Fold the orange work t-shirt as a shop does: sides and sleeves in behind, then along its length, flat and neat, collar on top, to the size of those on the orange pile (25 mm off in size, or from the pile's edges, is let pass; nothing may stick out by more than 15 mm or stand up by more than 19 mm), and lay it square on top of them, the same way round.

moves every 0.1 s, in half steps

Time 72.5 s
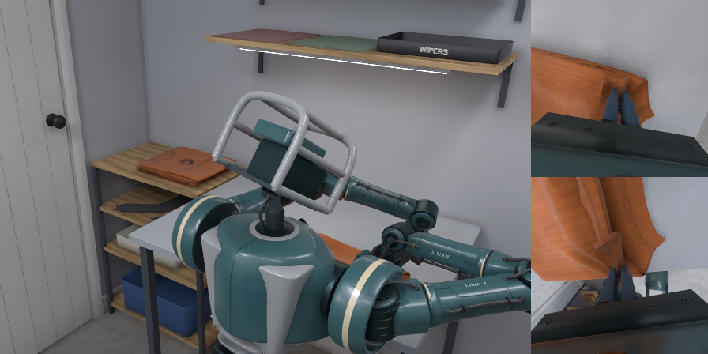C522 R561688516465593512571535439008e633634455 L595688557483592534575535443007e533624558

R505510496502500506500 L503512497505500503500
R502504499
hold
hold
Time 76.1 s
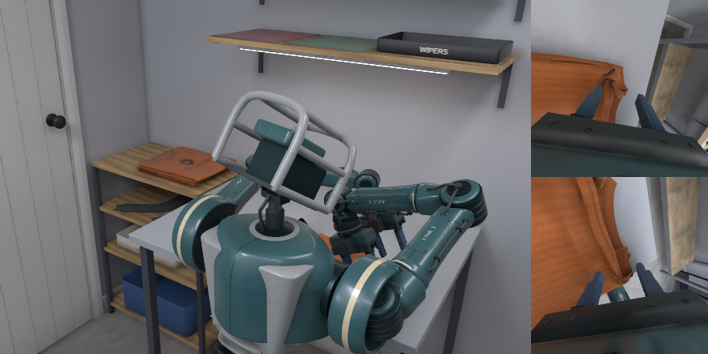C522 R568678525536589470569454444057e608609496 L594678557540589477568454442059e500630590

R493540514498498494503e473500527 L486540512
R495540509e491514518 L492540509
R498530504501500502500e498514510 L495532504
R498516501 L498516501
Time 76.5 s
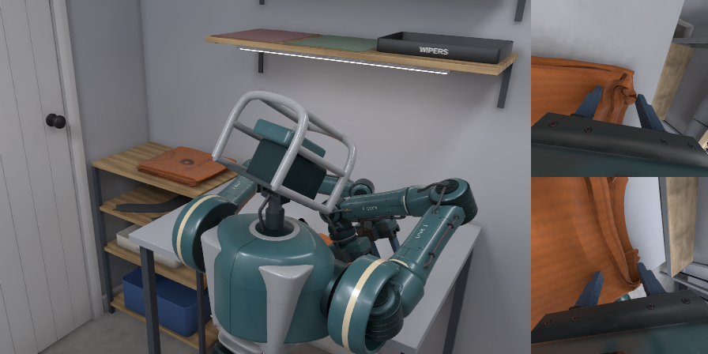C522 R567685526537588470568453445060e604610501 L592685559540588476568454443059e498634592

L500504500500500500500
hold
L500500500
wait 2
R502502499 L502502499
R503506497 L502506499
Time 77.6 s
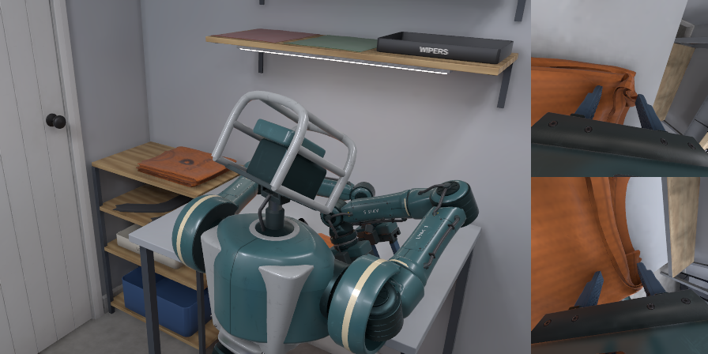C522 R568687526537588471569453444060e605612501 L593687558540588476568453443059e498636591

R500508497 L502506499
R502506499 L503506497
R502504499
hold
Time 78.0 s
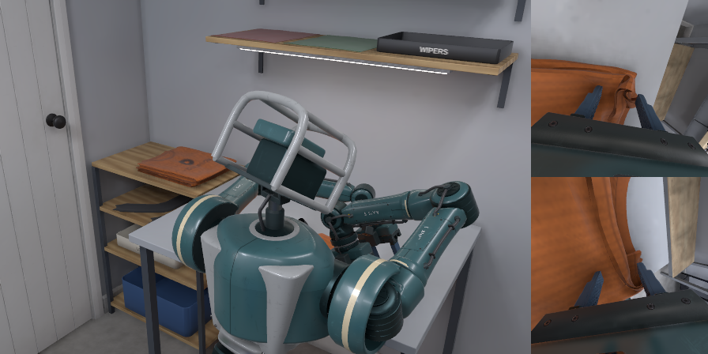C522 R568688525537588471569453444060e605612501 L593688558541588476568453443059e499636591

hold
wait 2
R505500496 L503500495
R509500492 L508500491
R515500487 L517500486
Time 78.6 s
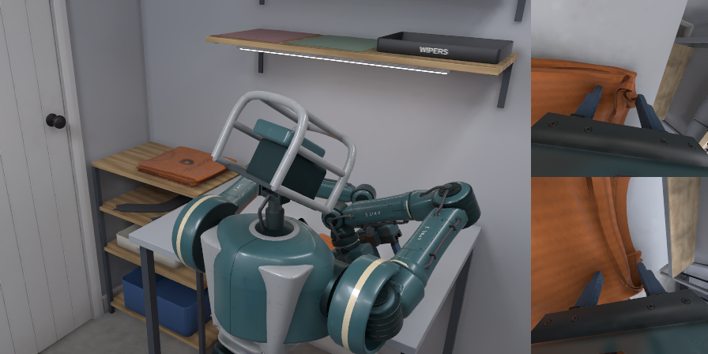C522 R569688525537588471569453444060e606612500 L594688557541588475568453443059e500636591

R520502483 L520500483502502499500
R521502482 L521502482
R521500482 L521502482500500500500
R523500481 L521502482
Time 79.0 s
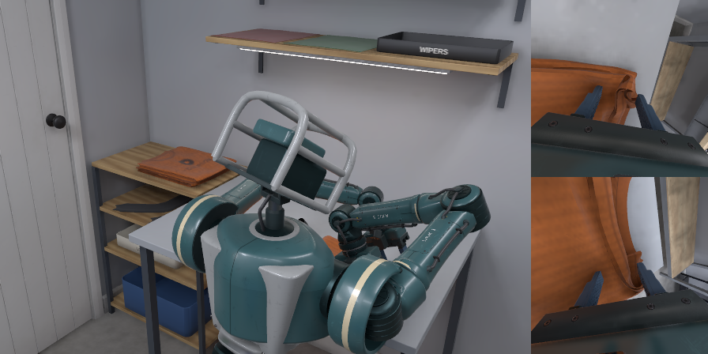C522 R573688521537588471569453444060e610612496 L598688554540588476567453442059e504636588

R524502482 L521500482e522494486
R523502484 L521500482
R520500483 L523500484
R521500482 L523502484
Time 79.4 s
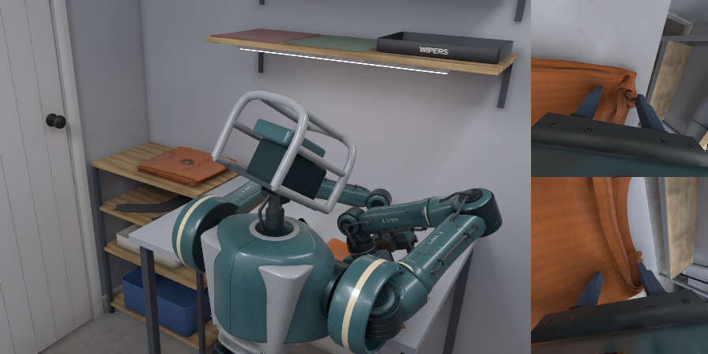C522 R578688517536588471569453444060e614612491 L603688550540588476567453443059e509636585

R523502481 L523502484
R521502482 L523502481
R521500482 L521502482
R521500482e512494474 L521502482
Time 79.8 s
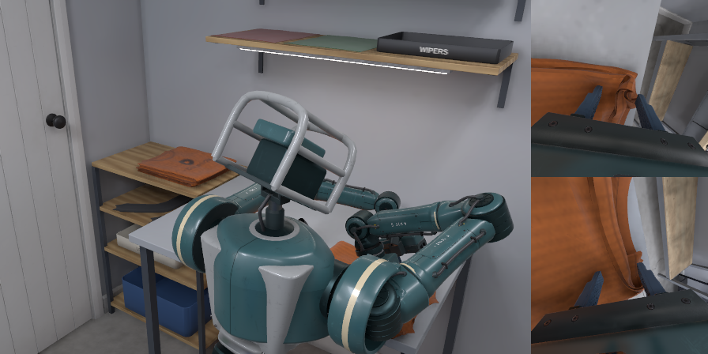C522 R583688513537588471569453444060e617612485 L608688546540588476567453443059e514636582

R523502484e514498476 L521502482
R523502484e514500476 L523500484
R521502482e514500476 L523500484
R520498483e512498474 L521500482
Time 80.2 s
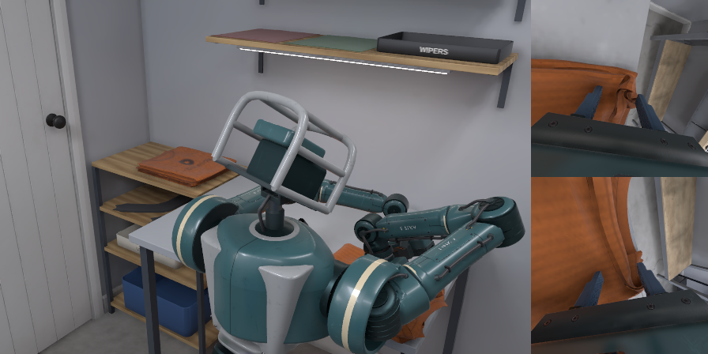C522 R587688510537588471569453444060e620611480 L612688542540588476567453443059e519637578

R519494482e509496474 L520494483
R514486486 L514486486
R511478491 L511478491
R506474495 L506474492
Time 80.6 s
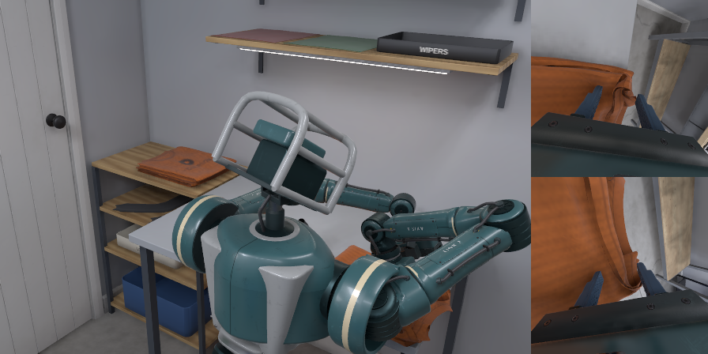C522 R590686507537588471569453444060e622610474 L616686539540588476567453443059e522636575

R503474495 L505474496
R500478497 L503478497
R502484499 L502484499
L500492500
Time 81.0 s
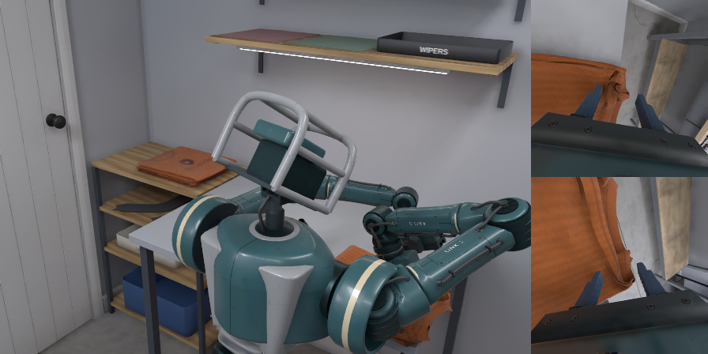C522 R591681506537588471569453444060e622608472 L616681538541588476567453443059e523634574

R500498500 L500498500
hold
hold
R494500508504502505493 L492500506504500505494
R486502514509502511500 L485502513511500509500e503480495
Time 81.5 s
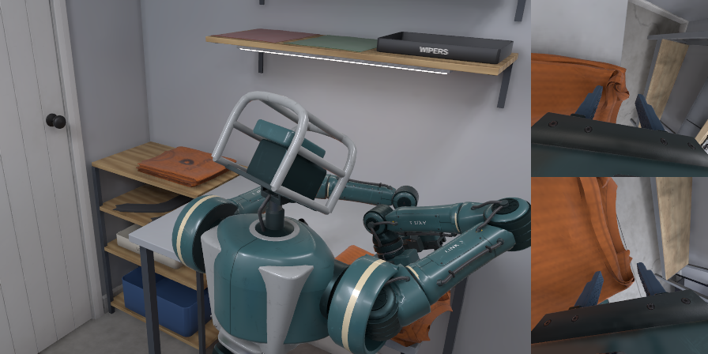C522 R590681507535589471569454444059e622608472 L616681539539589476568455442055e523633574

R477504519513500518500 L478502521514498514494e504470492
R472504523515500521494 L472504523517498520500e504474489
R472506523518500521500 L472506526519498523494
R478506521519500523494 L477506522519498523500
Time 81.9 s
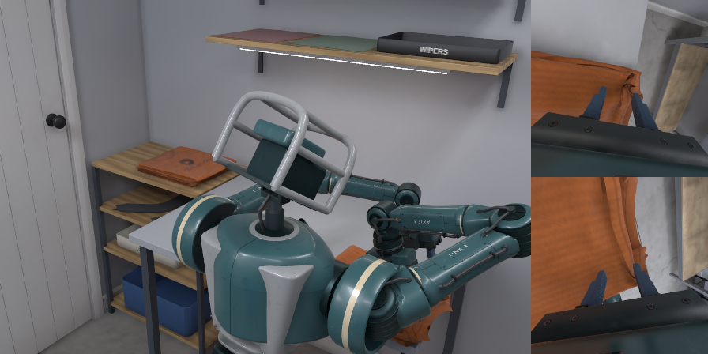C522 R585681511522596481574471439047e624611469 L610682544527596488574472439042e524628572

R483510517518500521500 L483510517518498519494
R487516513514500517494 L487516513516500516500
R492528509508500509500 L493528511508500509494
R497536505503500503494e504512507 L498536507
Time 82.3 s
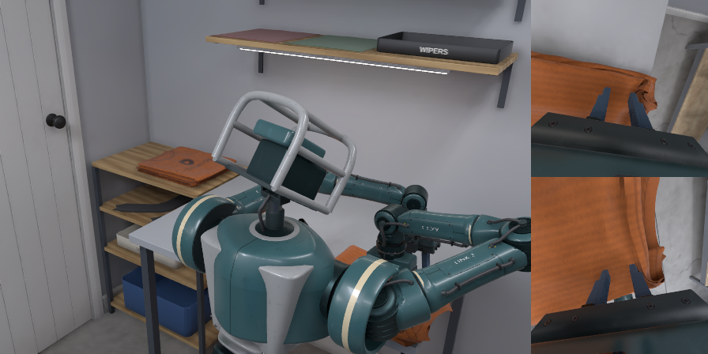C522 R582685514510599491577487437035e627615465 L608685547516599498576486437030e527627568

R500534503 L500534503500500500494
R500524500500500500494 L500524500
R499512498 L499512498500500500496
R500504500500500500497
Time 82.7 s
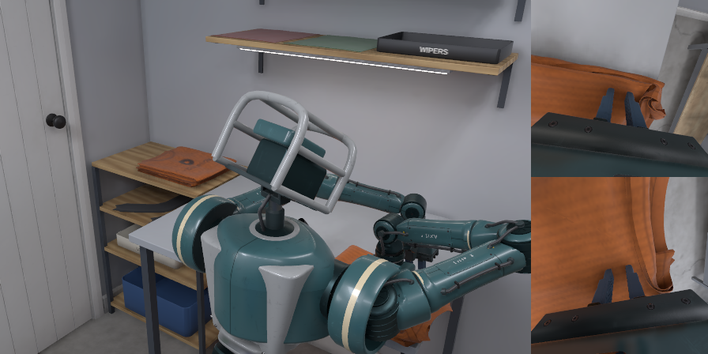C522 R582691514510599491577487437023e627617466 L608691547516599499576487437020e527630569

L500500500
hold
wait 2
L500502500
R500502500
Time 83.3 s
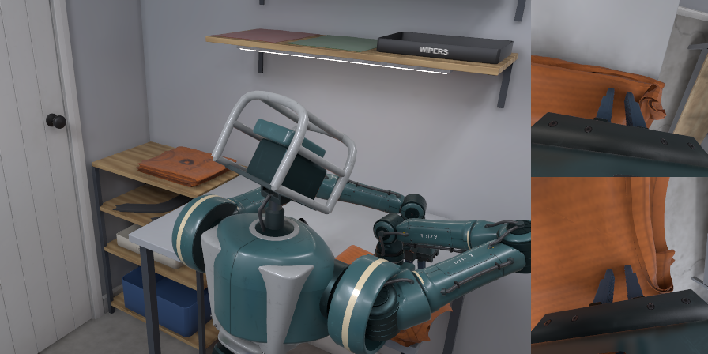C522 R582691514510599491577487437020e627617466 L608691547516599498577487437020e527630569

L500504500
R500504500
R500504500 L500504500
hold
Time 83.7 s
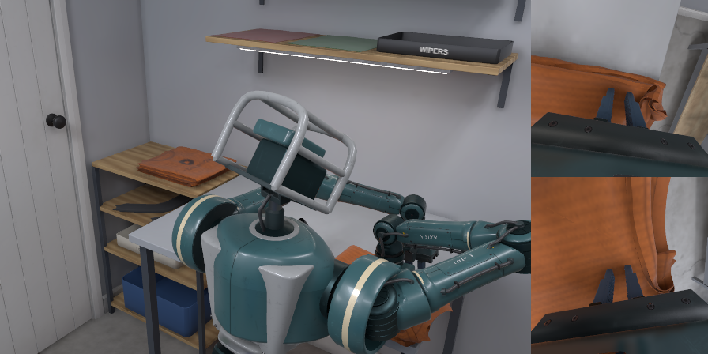C522 R582691515510599491577487437020e627617466 L608691547516599498577487437020e527630569

R502502499
R502504499 L502502499
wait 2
L500502500
R500502500
hold
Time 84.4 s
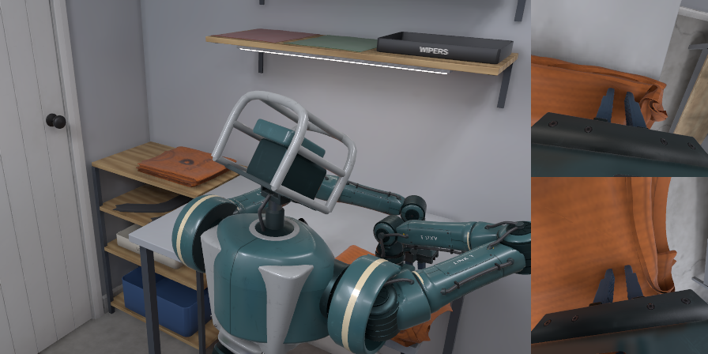C522 R582692514510599491577487437020e627618466 L608692547516599498577487437020e527631568

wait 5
R500504497 L500504500
L500506500
R502504499
R502502499500500500508 L502502499500500500508
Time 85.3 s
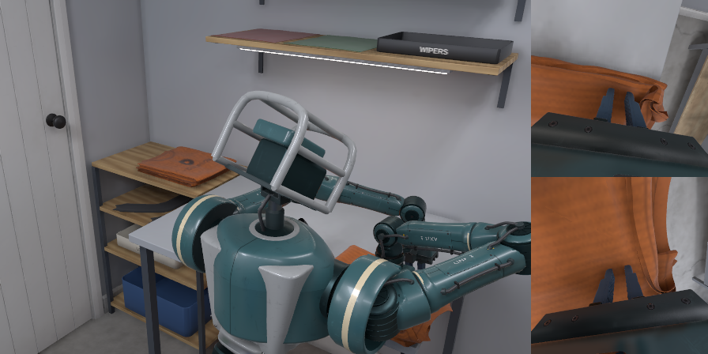C522 R582692514510599492577487437020e627618466 L608692547516599498577487437020e527631569

R503502497503500503500 L503502497503500503500
R506502495504500505511 L506502495505500506513
R508502494505500506500 L509502495505500506500
R508502494504500505509 L509502495504500505509
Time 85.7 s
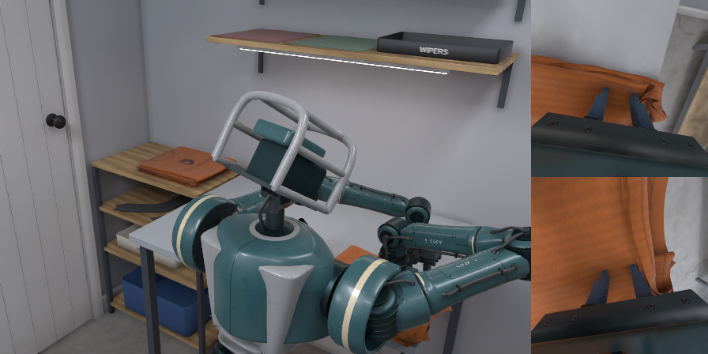C522 R583692513507600494577491437036e629619462 L609692546513599501577491437037e530631565

R509502495503500503500 L507504496504500505500
R507502496503500503508 L506504495503498503508
R508502494503500503500 L508502494503498503500
R508502494503500503509 L509502495503500503509
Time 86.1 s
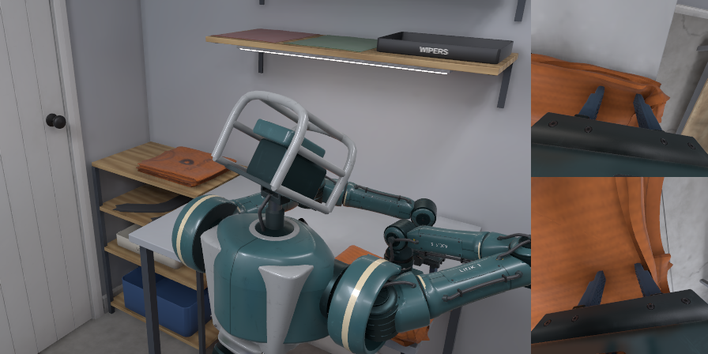C522 R585692512504600496577494437052e630621457 L610692545510599503578494437053e532631561

R508502494 L509502495
R508502494501500502509 L508502494501500502508
R508502494 L508502494
R508502494501500502508 L508502494501500502509
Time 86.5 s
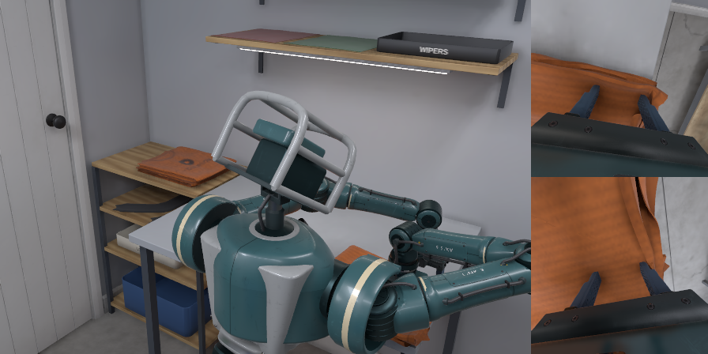C522 R587692511503600498577496437069e630622454 L612692544508600504578496437069e534632558

R508502494 L509502495
R508502494500500500509 L509502495500500500509
R509502495500500500500 L508502494500500500500
R509502495500500500508 L508502494500500500508
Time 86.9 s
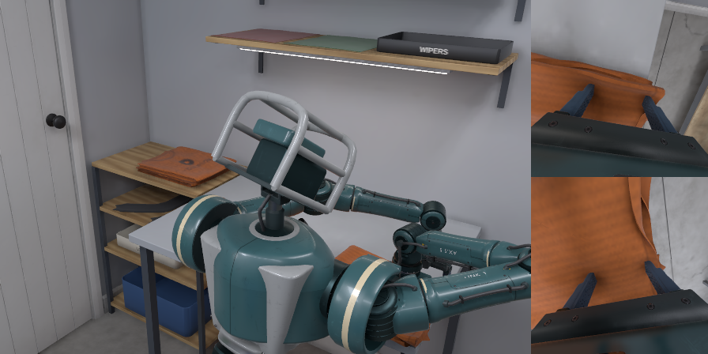C522 R588693509502600498577497437086e631623451 L613692542508600505578497437086e536633555

R508502494 L508502494
R508502494500500500509 L508502494501500502509
R508502494 L509502492e508522485
R508502494501500502509 L509502495500500500508e505538493
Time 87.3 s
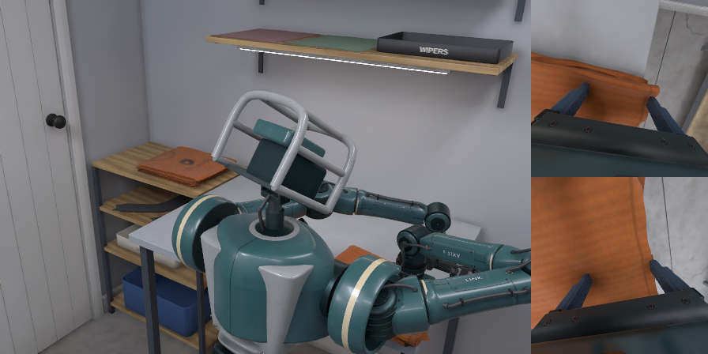C522 R590693508502600499577498437102e631623448 L615692541507600506578498437102e538635552

R506502495 Le500532500
R506500495e499500490
R505500496
hold
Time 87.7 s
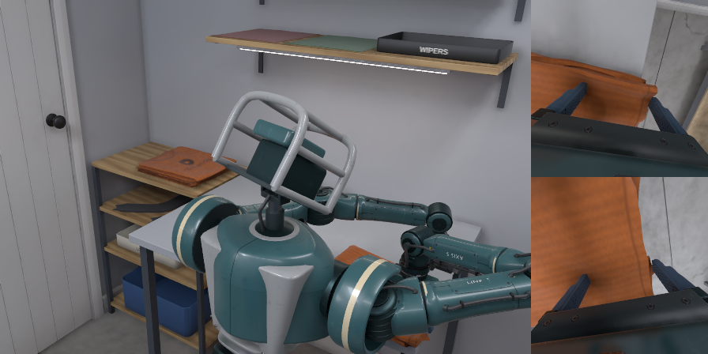C522 R591692507501600500577499437110e631624445 L616692541507600505578498437109e538638551

L500502500
hold
hold
hold
R498488501 L498488501
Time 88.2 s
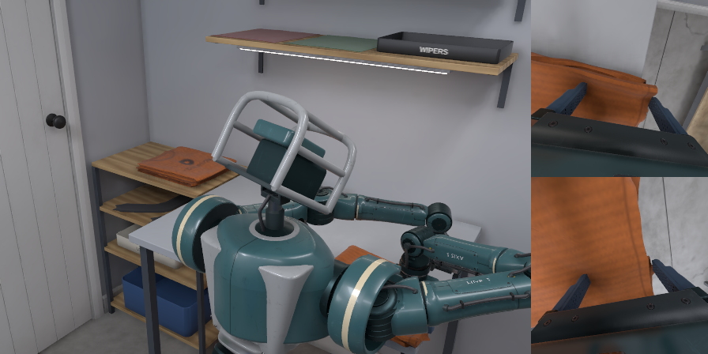C522 R591693507501600499577499437110e631624445 L616693541507600505578498437109e538638551

R495476504498500501494 L494476505498500501494
R482466510 L480466514
R469464519 L470464520497500503494
R457470523500498500494 L462470529
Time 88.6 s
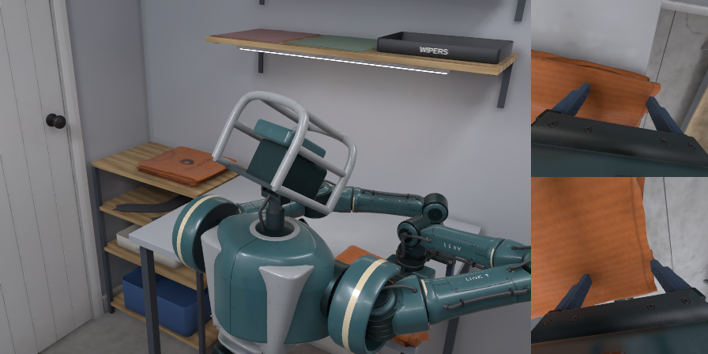C522 R587686509500600499577499437104e630620449 L612686543506600504578498437100e535635557

R451480525 L460478533498500501494
R447486527500500500494e485470560 L457484533498500504500
R445488528 L456490534498500504494
R447490527501500502494 L456492534
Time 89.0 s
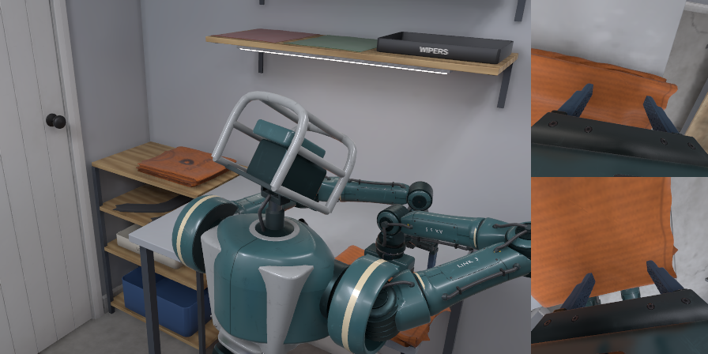C522 R576682515501600499578499437092e627614462 L603682550504600503578499437087e528634568

R447494527 L456496534500500503494
R446500529500500500494 L456500534498500504500
R446504529 L456504534497500503494
R446506529500500500494e469486563 L454506536497500503500
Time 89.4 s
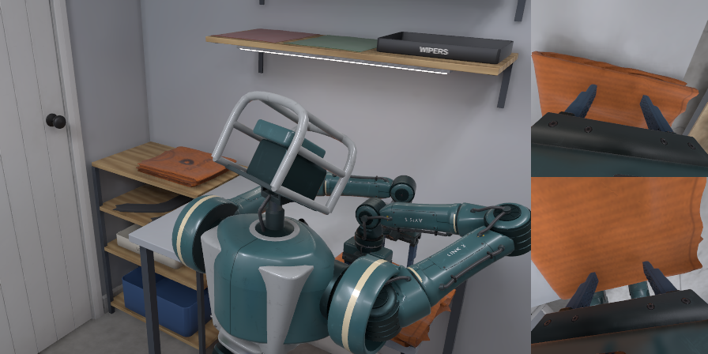C522 R564682521501600499578499437079e622612475 L593682558503600502578499437075e520634577

R448506531e466488560 L454508536498500501494
R448508531501500502494e465494558 L456510534498500501500
R449512530e465500555 L456514534497500503494
R452522527501500502494 L460520531
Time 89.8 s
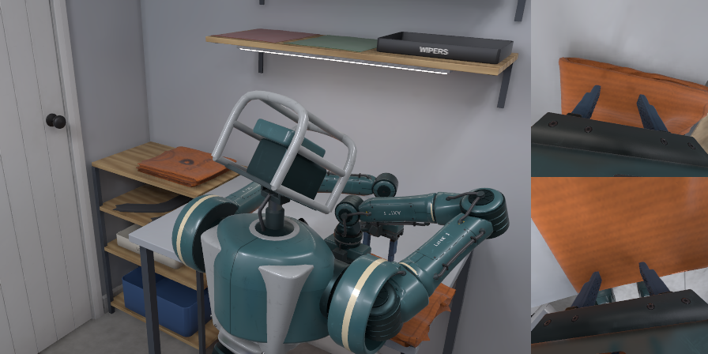C522 R553684527500600499578499437067e614610488 L583684566502600501578499437063e510636585

R460530523 L465528527500500503494
R476532515500500500494 L479532518
R490528506 L491528508498500501493
R497516503500500500495 L498518501
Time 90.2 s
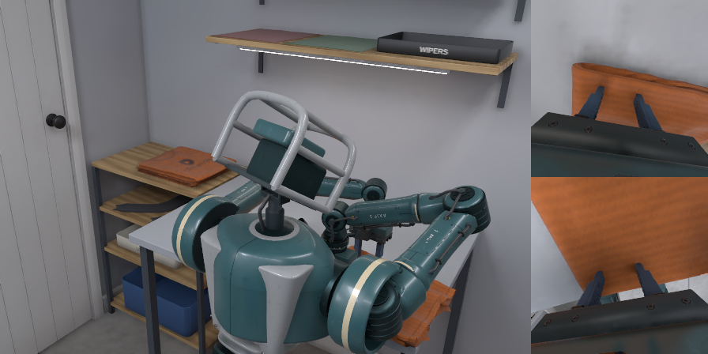C522 R547690531500600499578499437055e610613496 L578690570501600500578500437050e505639588

hold
L500500500
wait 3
R500502500 L500502500
R500504500503500500500 L500504500
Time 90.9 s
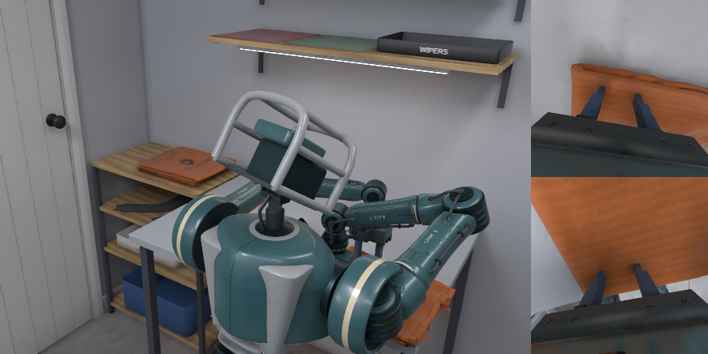C522 R547691531500600499578499437050e610613497 L578691570500600500578500437050e505640588

R499506498 L500506500
R499506498501500502500 L500506500501500502500
hold
R502502499
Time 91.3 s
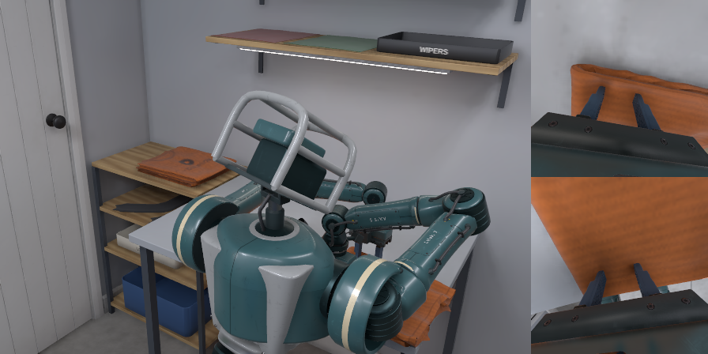C522 R546692531500600500578501437050e610614496 L578692570500600500578500437050e506640588

hold
hold
hold
B500502500
B500506501
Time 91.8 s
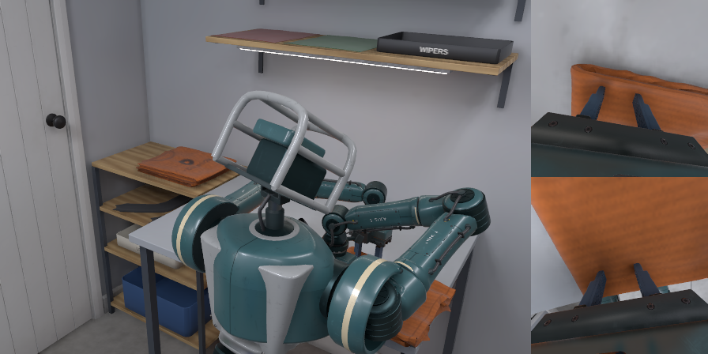C522 R546692531500600500578501437050e610614496 L578692570500600501578501437050e506640588

B500510501
R498500501 B500513502
B500516502
B500520502
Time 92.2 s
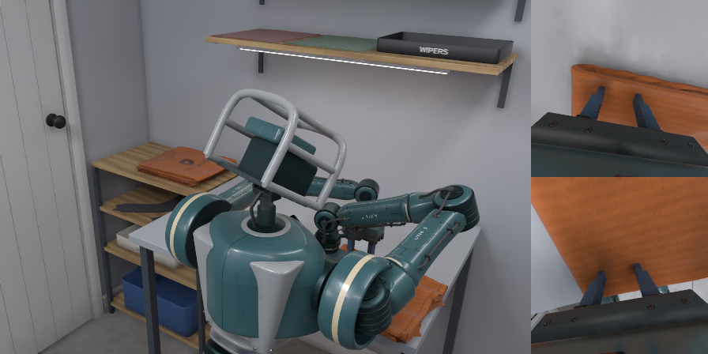C522 R541692535500600500578501438050e606614500 L573692574500600500578500437050e501640591

B500524503
B499527503
B499529503
B500531504
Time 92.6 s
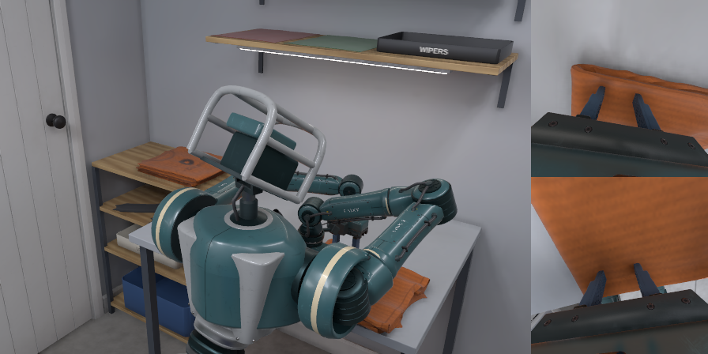C522 R531692543500600500579500438050e596614508 L562692582500600500579500438050e491640598

B500533504
B500535504
B499537504
B499538505
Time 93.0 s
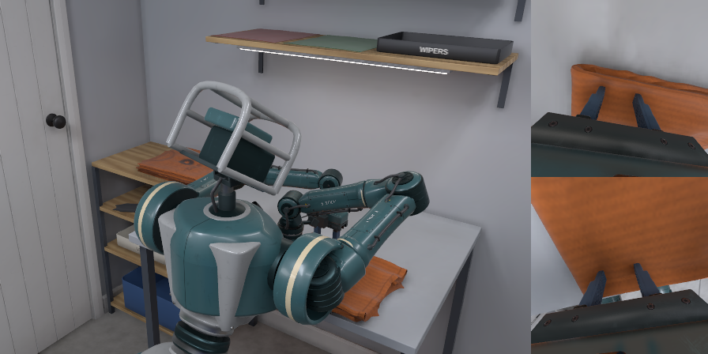C522 R518692553500600500579500439050e584614519 L549692593500600500579500439050e478640608

B499539505
B500539505
B500539504
B500538504
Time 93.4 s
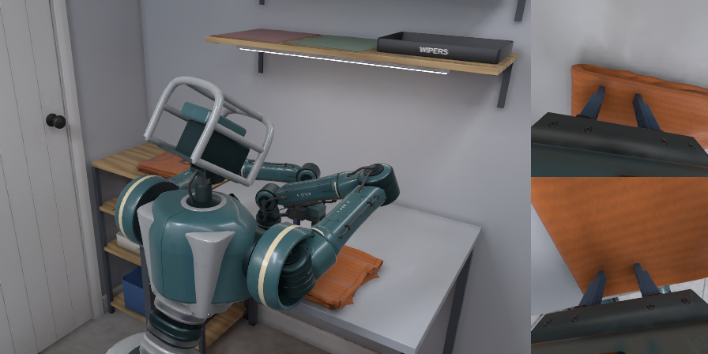C522 R504692564500600500580500440050e570614530 L534692604500600500580500440050e462640618

B499537504
B499536505
B500534505
B500532504
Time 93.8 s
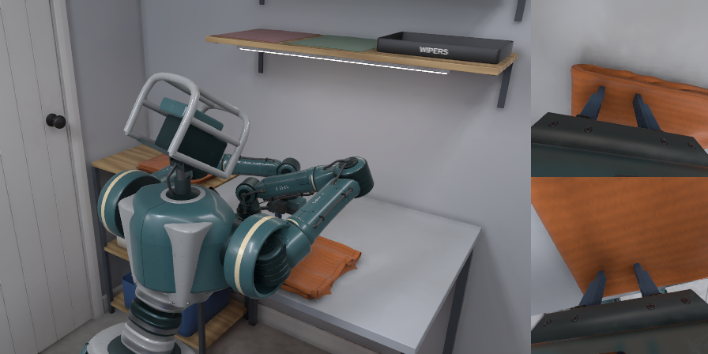C522 R490692573500600500581500442050e557614541 L520692614500600500581500441050e448640627

B500530503
B499528503
B499525503
B500521503
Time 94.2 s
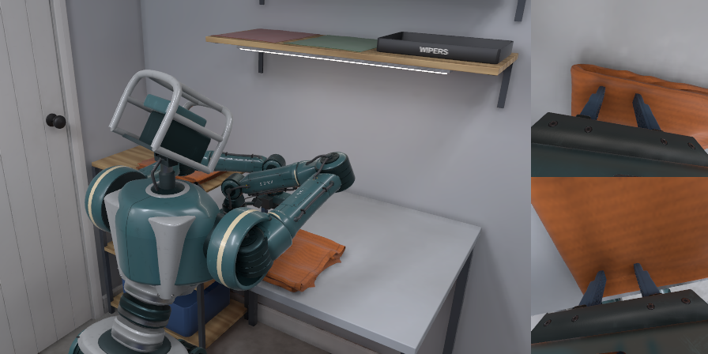C522 R480692580500600500582500442050e547614549 L509692621500600500582500442050e437640634

B500518502
B500514502
B500511501
B500507501
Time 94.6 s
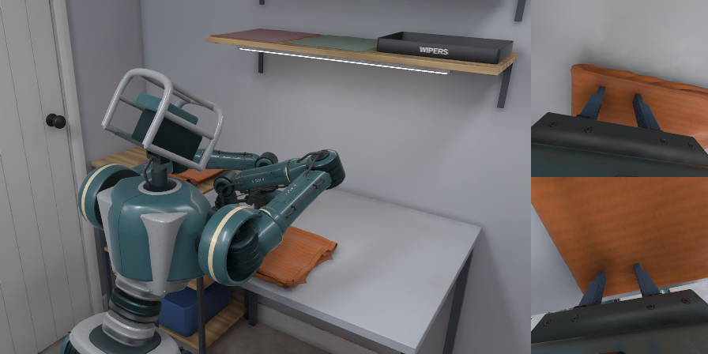C522 R475692584500600500582500443050e542614554 L504692625500600500582500442050e431640638

hold
hold
B500501500
B500502500
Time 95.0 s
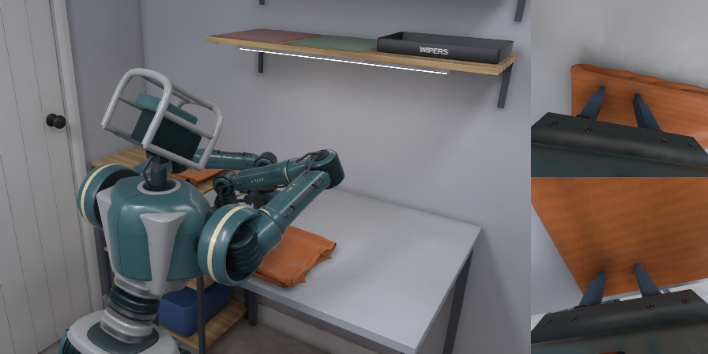C522 R475692584500600500582501443050e541614554 L504692625500600500582500443050e430640638

B500504500
B500504500
B500505501
B500506501
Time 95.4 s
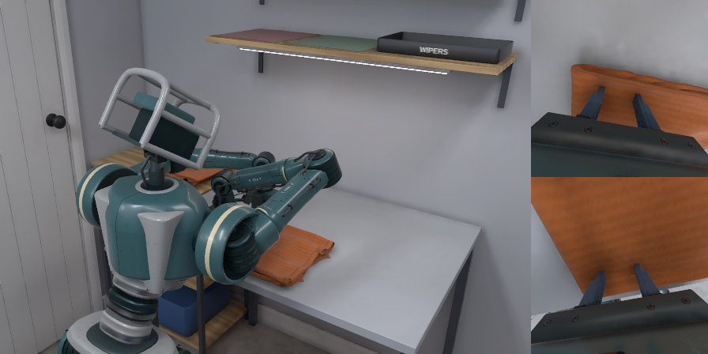C522 R473692585500600500582500443050e539614555 L502692626500600500582500443050e429640639

B500507501
B500507501
B500508501
B500508501
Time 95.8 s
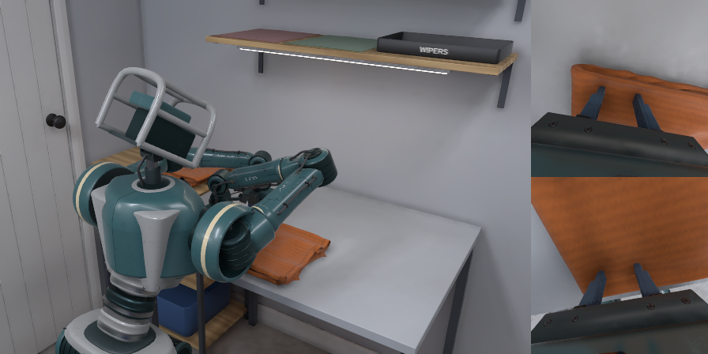C522 R471692587500600500582500443050e537614557 L499692628500600500582500443050e426640641

B500509501
B500510501
B500510501
B500510501
